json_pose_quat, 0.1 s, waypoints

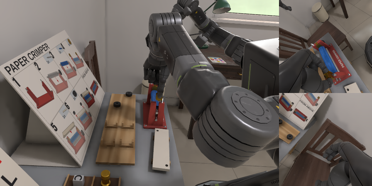R 431 -332 188, 0 0 -100, 100 1 0, 58, tips 15 10 124, 23 83 125, 7 83 125, -10 40 66, -22 39 59. L 448 19 128, 0 21 -98, -1 98 21, 6, tips 15 -31 124, 16 -59 126, 7 -45 62, -10 -42 56, -22 -42 51. Base. Camera 522 617 423, -2 -89 -45, -100 -1 7
{"right": {"position": [0.431, -0.332, 0.188], "rotation": [0.001, -0.704, -0.710, -0.001], "gripper": 0.058, "thumb": [0.015, 0.010, 0.124], "index": [0.023, 0.083, 0.125], "middle": [0.007, 0.083, 0.125], "ring": [-0.010, 0.040, 0.066], "little": [-0.022, 0.039, 0.059]}, "left": {"position": [0.448, 0.019, 0.128], "rotation": [0.000, 0.008, -0.994, -0.105], "gripper": 0.006, "thumb": [0.015, -0.031, 0.124], "index": [0.016, -0.059, 0.126], "middle": [0.007, -0.045, 0.062], "ring": [-0.010, -0.042, 0.056], "little": [-0.022, -0.042, 0.051]}, "base": [0.000, 0.000, 0.000]}

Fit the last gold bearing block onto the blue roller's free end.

{"right": {"index": [0.023, 0.084, 0.125], "middle": [0.006, 0.084, 0.125]}, "left": {"position": [0.449, 0.019, 0.126], "rotation": [-0.003, 0.012, -0.995, -0.096], "gripper": 0.000, "thumb": [0.017, -0.047, 0.119], "index": [0.019, -0.042, 0.119], "little": [-0.021, -0.041, 0.051]}}
